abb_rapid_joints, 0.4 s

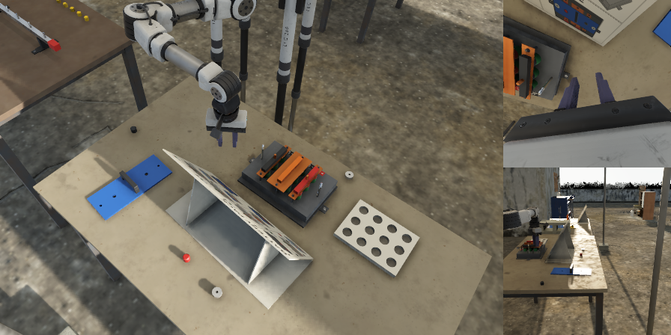R joints 31 99 -89 107 -81 88 54, 685 187 933, 0 1 -100, 37 -93 -1, 32. Torso joints 626. Base. Camera 1342 541 1839, -54 -22 -81, -42 91 3
MoveAbsJ [31.3,98.7,-89.0,107.0,-81.2,88.2,54.0], vmax, fine, tool0;
g_MoveTo 32.0;
Set_torso [626.5];
Set_base [0.0,0.0,0.0];

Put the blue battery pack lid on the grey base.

MoveAbsJ [42.0,96.3,-88.3,105.2,-83.0,89.8,23.2], vmax, fine, tool0;
Set_base [0.0,0.1,0.0];
